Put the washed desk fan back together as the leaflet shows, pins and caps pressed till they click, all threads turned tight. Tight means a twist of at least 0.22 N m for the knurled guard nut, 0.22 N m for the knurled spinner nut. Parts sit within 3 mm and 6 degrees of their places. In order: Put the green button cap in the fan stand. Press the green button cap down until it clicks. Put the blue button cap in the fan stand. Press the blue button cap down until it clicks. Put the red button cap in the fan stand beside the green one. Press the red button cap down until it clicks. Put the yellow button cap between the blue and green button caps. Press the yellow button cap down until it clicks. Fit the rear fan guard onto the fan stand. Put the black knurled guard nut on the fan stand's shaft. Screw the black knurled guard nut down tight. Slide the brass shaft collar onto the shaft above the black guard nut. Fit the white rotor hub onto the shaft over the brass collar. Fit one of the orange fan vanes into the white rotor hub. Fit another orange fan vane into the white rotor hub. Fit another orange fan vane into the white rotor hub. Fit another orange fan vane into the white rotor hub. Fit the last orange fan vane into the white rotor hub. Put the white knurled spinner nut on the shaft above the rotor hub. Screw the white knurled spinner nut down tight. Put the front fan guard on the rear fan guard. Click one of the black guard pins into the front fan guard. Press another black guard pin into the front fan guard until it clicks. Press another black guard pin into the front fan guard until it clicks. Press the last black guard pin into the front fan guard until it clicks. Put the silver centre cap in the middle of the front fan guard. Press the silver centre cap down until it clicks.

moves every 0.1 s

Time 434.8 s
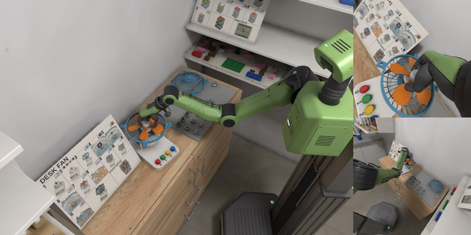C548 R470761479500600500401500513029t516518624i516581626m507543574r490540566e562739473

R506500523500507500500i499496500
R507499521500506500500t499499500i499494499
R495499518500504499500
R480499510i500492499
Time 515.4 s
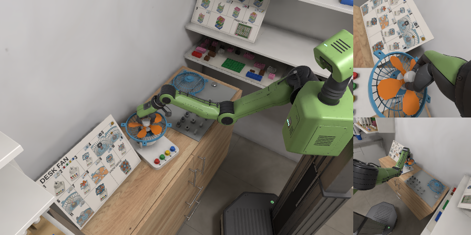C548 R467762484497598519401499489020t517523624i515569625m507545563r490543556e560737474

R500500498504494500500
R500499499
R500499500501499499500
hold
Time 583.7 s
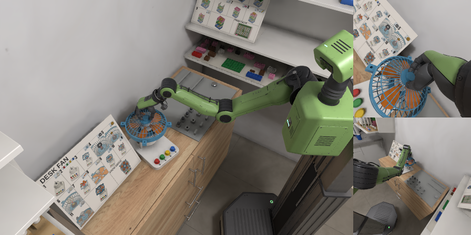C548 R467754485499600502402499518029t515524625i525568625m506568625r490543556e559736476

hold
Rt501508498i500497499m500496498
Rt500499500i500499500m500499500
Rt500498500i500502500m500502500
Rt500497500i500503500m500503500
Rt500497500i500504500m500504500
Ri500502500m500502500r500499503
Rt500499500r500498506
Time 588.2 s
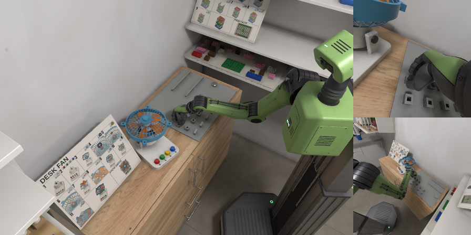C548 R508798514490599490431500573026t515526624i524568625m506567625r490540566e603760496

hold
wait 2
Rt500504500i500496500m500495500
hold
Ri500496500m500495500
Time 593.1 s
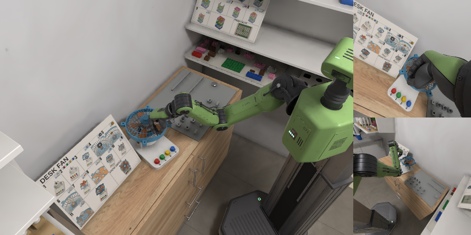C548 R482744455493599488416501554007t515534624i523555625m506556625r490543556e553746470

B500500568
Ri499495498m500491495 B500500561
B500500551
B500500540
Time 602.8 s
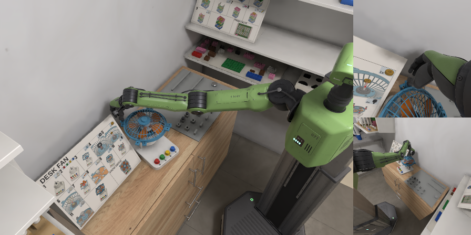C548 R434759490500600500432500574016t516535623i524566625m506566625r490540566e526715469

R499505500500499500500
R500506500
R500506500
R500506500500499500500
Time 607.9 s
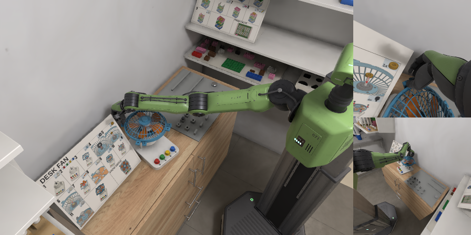C548 R435764489500600500433500574023t515528624i524566625m506566625r490540566e526717468

hold
hold
R500505500501499499500t501500500
R500503500
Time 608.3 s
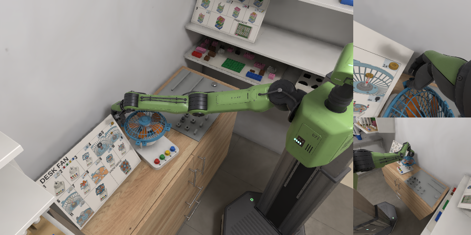C548 R435764489500600499433500574023t514528624i524566625m506566625r490540566e526717468

R500500500
R500496500
R500490500501501501500
R501485500
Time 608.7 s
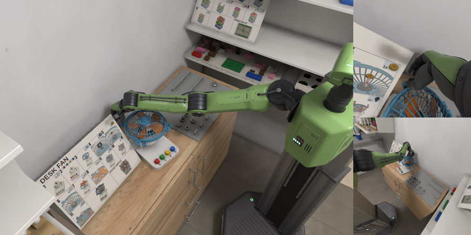C548 R435763489500600500433500574024t515528624i524566625m506566625r490540566e526717469

R501482500500501500500
R500481500
R500482500
R500484500
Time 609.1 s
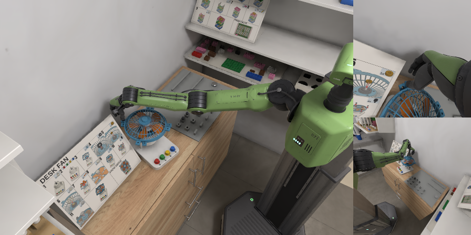C548 R435755489500600500433500575024t515528624i524566625m506566625r490540566e526715470

R501490500
hold
hold
hold
hold
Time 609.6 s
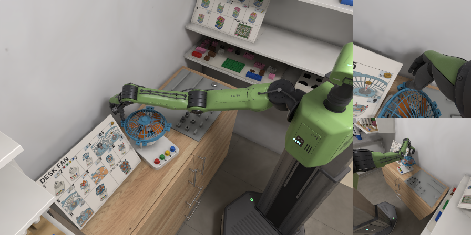C548 R435753489500600500434500575024t515528624i524566625m506566625r490540566e526714470

R500493500
R502487500501500501500
R511482500506500503500
R523482499511500505500
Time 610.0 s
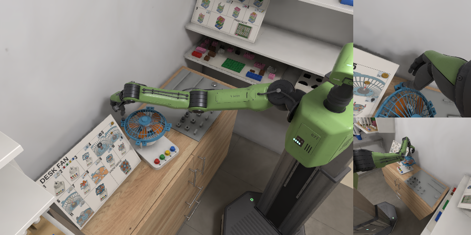C548 R438747489498600506434494575024t515528624i524566625m506566625r490540566e527716472

R532486493514499507500
R539492486513497507500
R545498478512495506500
R551502473511493504500
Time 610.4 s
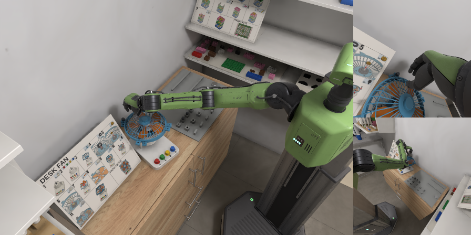C548 R454744483486596524431473568024t515528624i524566625m506566625r490540566e539727486

R555506471509492503500
R556507473507491502500
R555509475505491501500
R555511476504491499500
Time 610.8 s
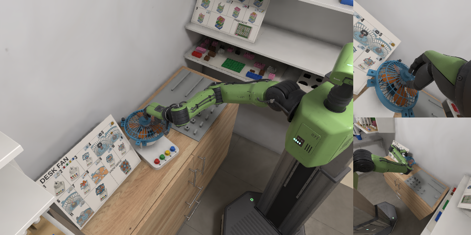C548 R478747472479593532424464555024t515528624i524566625m506566625r490540566e551729498

R553517479502489498500
R549526483501488497500
R538534488499488496500
R524539494497488496500
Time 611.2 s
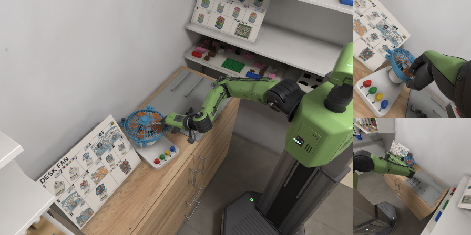C548 R494756467477593530416466542024t515528624i524566625m506566625r490540566e561728508

R511535497498489497500
R504525498499489498500
R501514499
R501506502500499499500
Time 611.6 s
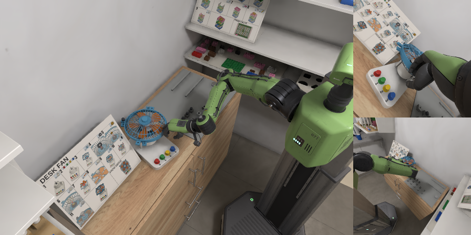C548 R497767466476594525410469530024t515528624i524566625m506566625r490540566e566723513

R501501504500504500500
R501500506500507500500
R501500507500508500500
R502500508500508500500
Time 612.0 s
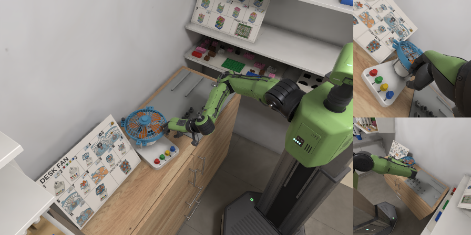C548 R498767469479594527413470539024t515528624i524566625m506566625r490540566e566725512

R502500508500508500500
R501500508500509500500
R500500508500509500500
R500500508500508500500
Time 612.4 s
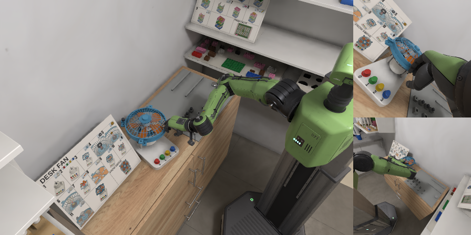C548 R498767472482594529418470548024t515528624i524566625m506566625r490540566e566727511

R500499506500506500500
R500499505500505500500
hold
hold
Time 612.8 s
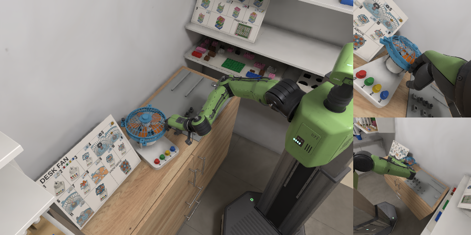C548 R499767474484594530421470554024t515528624i524566625m506566625r490540566e566728510

R500500500500499500500
R501500498500498500500
R501497497
R500494497500500500500
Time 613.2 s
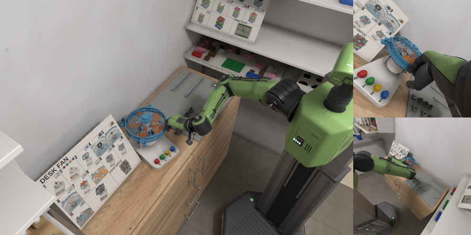C548 R499767474483594530421469553024t515528624i524566625m506566625r490540566e566728510

R498490497500503500500
R498485497500507500500
R499487498500506500500
hold
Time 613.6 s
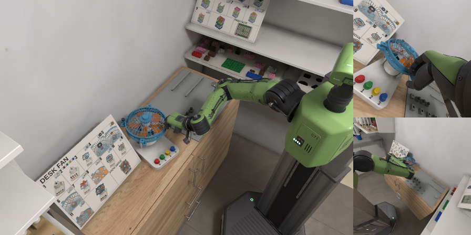C548 R498762472486594531425470558024t515528624i524566625m506566625r490540566e563731506

hold
hold
hold
hold
R500493500501501501500t500498500i500502500m500502500
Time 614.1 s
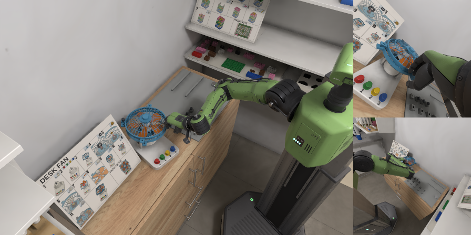C548 R498762473486594531425469558024t515528624i524566625m506566625r490540566e563731506

R498485500502501502500
R486478504502502504500
R471475509501505507500
R457476514498510508500
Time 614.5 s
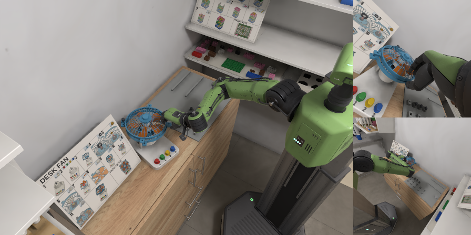C548 R494755474482593533428465559027t515526624i524568625m506568625r490540566e559728506

R449480519494515507500
R445483523490519506500
R444484525487521504500
R445485524484521503500
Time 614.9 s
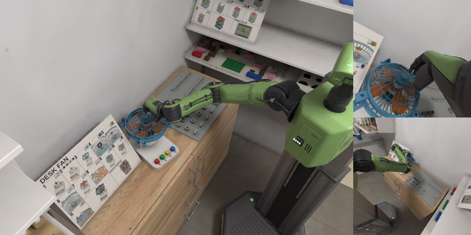C548 R472747482481594528447466578027t515526624i524568625m506568625r490540566e547728495

R447489522481520501500
R451498516481515499500
R455506510481509498500
R461516505484503498500
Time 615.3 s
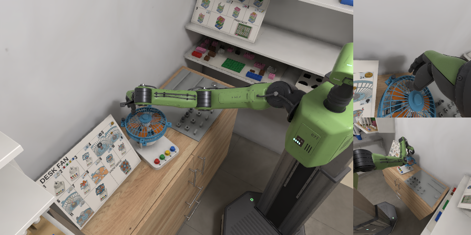C548 R451744489487599506469490595027t515526624i524568625m506568625r490540566e532721479

R467526501489497499500
R477529499494495500500
R488523499497496501500
R496514500
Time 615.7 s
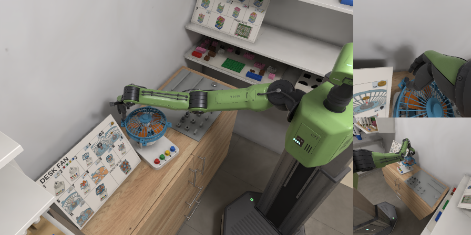C548 R439755490489599490466506594027t515526624i524568625m506568625r490540566e527717471

hold
hold
hold
Rt500501500m500499500
R500502500t500504500i500499500
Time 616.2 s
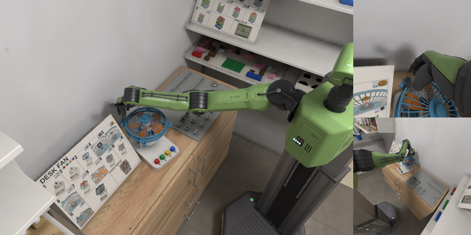C548 R439756490489599490466505594027t515526624i524568625m506568625r490540566e527717471

R500504500t501509498i500496499m500496499r500500498
R500507500t499500500i500499500m500499500r500500501
R501508500t500497500r500500501
R501509500m500502501
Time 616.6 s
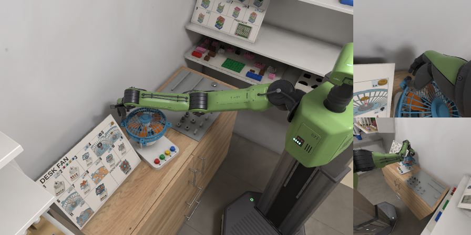C548 R438759490489599490466505594022t515529624i524566625m506566625r490540566e527718471

R500508500
R500507499
R500506499500499500500
hold
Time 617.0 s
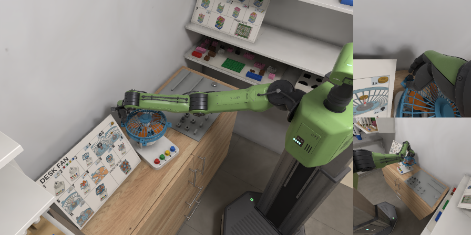C548 R438762490489599490465505594025t515527624i524567625m506567626r490540566e528719470

hold
hold
Rt500505500i500496500m500494499
hold
Ri500495500m500495500
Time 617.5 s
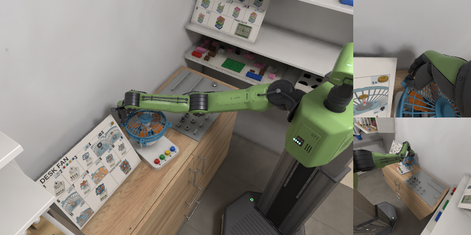C548 R438762490489599490465505594019t515530624i524564625m506563625r490540566e528719470

Rt500504500i500495500m500496500
Ri500495500m500496500
Rt500503500i500495500m500495500
Ri500495500m500495500
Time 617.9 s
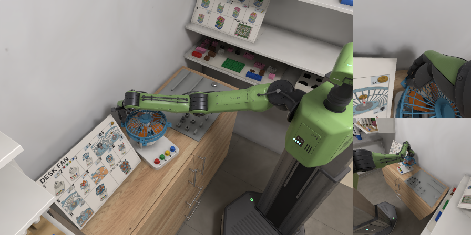C548 R438762490489599490465505594011t515533624i524559625m506559625r490540566e528719470

Rt500499500i500495500m500501500
Rt500502499i500499499m500499499
Rt501511497i499497498m499495498r500500499
Rt502518495i498495498m499492497r500500497
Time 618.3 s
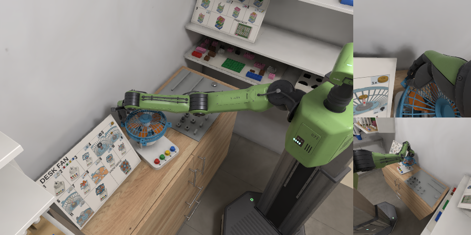C548 R438762490489599490465505594010t515532624i524556625m506558625r490540566e528719470

R501500500t501514496m500494497
R501499500t501514495i499493497m500493496r500500497
R500498500i499492497r500500497
R500496499m499492497r500500497
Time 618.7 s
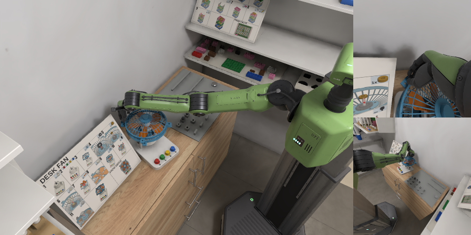C548 R439762490489599490465505594007t516535624i524556625m506558625r490540563e528719471

R500495499r500500497
R500495499
R500495500t500513496m500492496r500501497
R500497499
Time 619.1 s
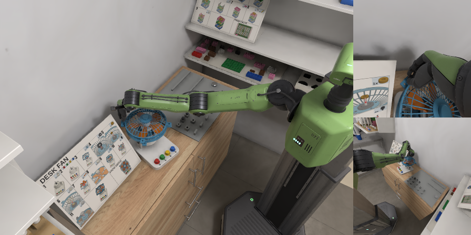C548 R438760489489599490465505594007t516535624i524556625m506557625r490540559e527718471

R501498498
R501499497r500501498
R501500496
R500501495500499500500
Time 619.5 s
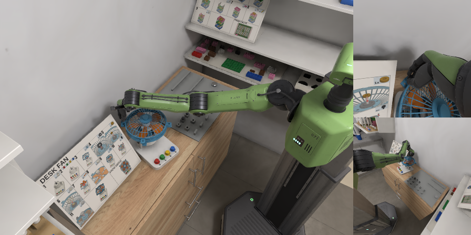C548 R439759488489599490465505594007t515535624i524556625m506557625r490542556e528718471

R500500494
R500500494500499500500
R500500494500499500500
R500499495500499500500
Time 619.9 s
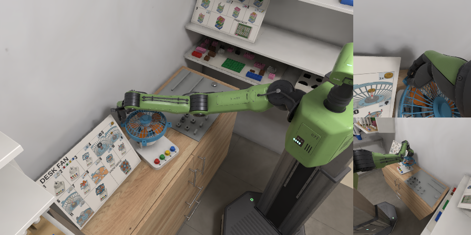C548 R439760486489599490463505593005t515536624i524555625m506557625r490542556e528719470

R500499496
R500499497
hold
R500500498
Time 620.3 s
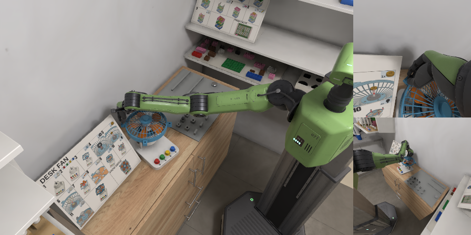C548 R439760485489599490463505593006t515535624i524555625m506557625r490542556e528720470

hold
hold
R500500499500499500500t502515495i498492497m500489495r500501500
R500501498
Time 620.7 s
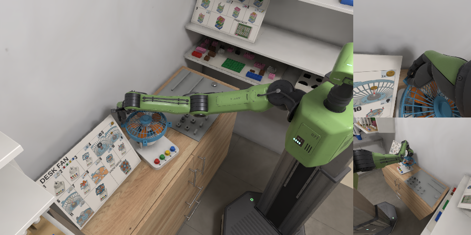C548 R439760485489599490463505593006t515535624i524556625m506558625r490542556e528720470

R500502498t502517494i498491497
R499503498t502519493i497490496m499488494
R499504498
R499504498m499487494
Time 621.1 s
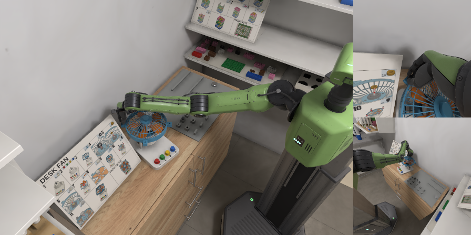C548 R439760485489599490462505592006t515535624i524555625m507558625r490543556e528720470

hold
hold
hold
R500500499501499500500
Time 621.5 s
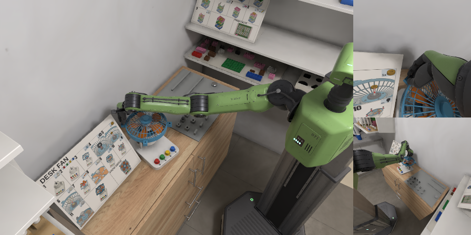C548 R439760485489599490462505592006t515535624i523555625m507558626r490543556e528720470

R501499498502497501500
R501498499503497501500
R501498499503496502500t503517494i498492497m498488494
R500498499503496502500t502515495i499493497m498489494
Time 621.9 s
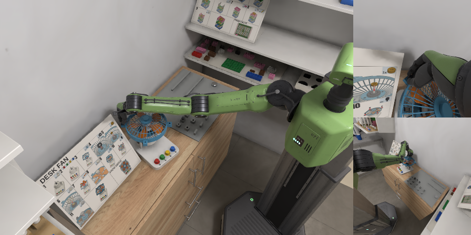C548 R439760485488599493459502591006t515535624i523555625m507558626r490543556e530722471

R500498499502497501500t502513496i499494498m499490495
R500500500t502514495i499493497m500490495
Rt502516494i498492497m500489495
R501501500t502518494
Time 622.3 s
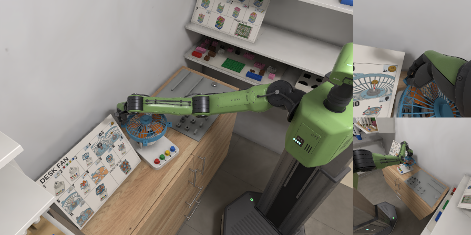C548 R439760485487599495456499590006t516535624i524555625m506557625r490543556e530723472

R500502500
Rm499489494
Rt502518493i498491496m499488494
Rt502519493
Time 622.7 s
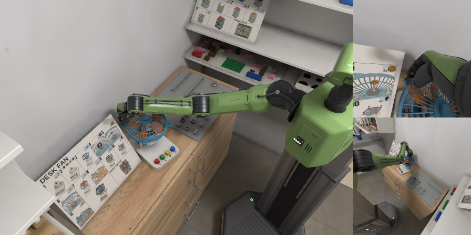C548 R439760485487599495456499590006t516535624i524555625m505557625r490543556e530723472

hold
Rm500488494
R499502499500499500500
Rt500513496i498494498m500491496
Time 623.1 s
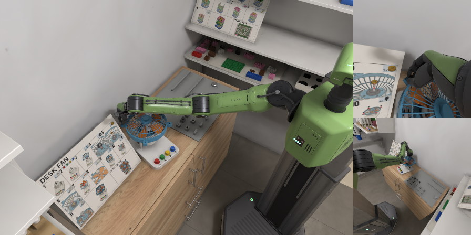C548 R439760485487599495455499589006t516535624i524555625m505557625r490543556e530723472

R500501498t500515495i498493498m500490495
R501502498t501517494i498491497m500489494
R501502499500501500500t501519493i497490496m500488494
R502502500
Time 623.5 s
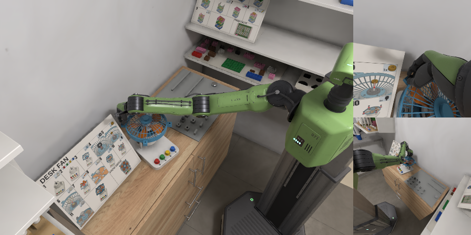C548 R439760485487599495456498590006t516535624i524555625m506557625r490543556e531724472

R501502500
R499501500
hold
R499502499500499500500
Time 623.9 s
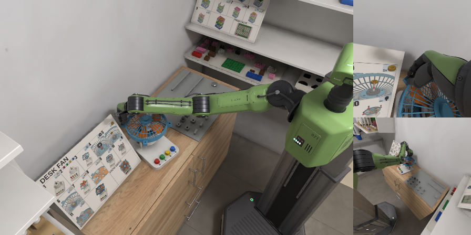C548 R439760485487599495456499590006t516535624i523556625m506557625r490543556e530723472

Rt500517494i499491497m500489494
R500502499500500500500t501519493m500488494
hold
R500503499m499487493
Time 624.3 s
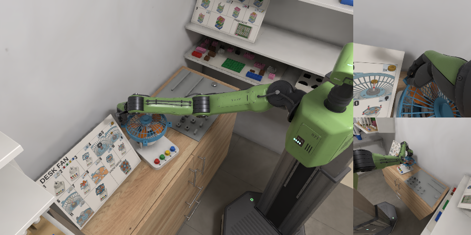C548 R439760485487599495455498590006t516535624i524555625m507557625r490543556e531724472

R500504499i497491496
hold
R499504499
hold
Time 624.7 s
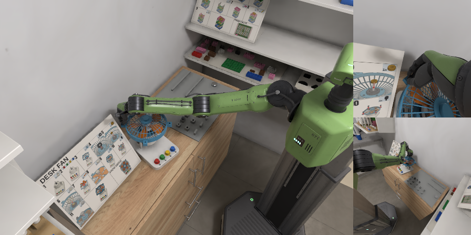C548 R439761485486599495455498590006t515535624i524555625m507557625r490543556e531724472

hold
R499506499t501521492i498490496m498486493
R499507499500499500500t502523491m498485492
R499509499i498489496
